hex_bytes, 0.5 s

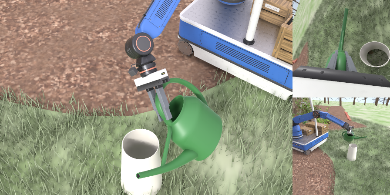R 66 1133 889, 34 66 -67, -66 67 33, 26. Camera 1618, 0 76 66, 100 0 0

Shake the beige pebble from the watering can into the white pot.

7467B08155DE7585A3FFF
